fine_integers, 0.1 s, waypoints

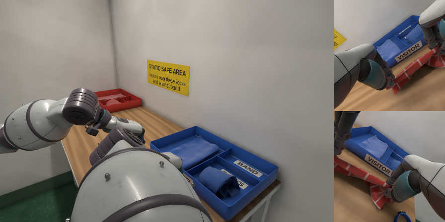R 524 -76 67, 13 2 -99, 99 8 13, 0, tips 22 48 153, 31 64 155, 5 58 153. L 510 102 94, 13 -1 -99, -99 6 -13, 0, tips 21 -49 154, 29 -62 155, 6 -59 154. Base. Camera 283 -411 477, 54 76 -36, 82 -58 1
52387,-7567,6684,20658,22462,1554,0,2168,4768,15342,3087,6365,15507,478,5837,15336,50968,10187,9390,-20849,22224,-1514,0,2070,-4871,15390,2917,-6185,15464,581,-5922,15369,0,0,0

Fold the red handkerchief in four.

51514,-7611,6397,20779,22608,1209,0,2567,8090,13880,2823,4077,14412,651,5097,14937,50395,10155,8787,-20969,22351,-1130,0,2552,-8301,13863,2856,-3893,14406,675,-4945,14832,-5,-15,0
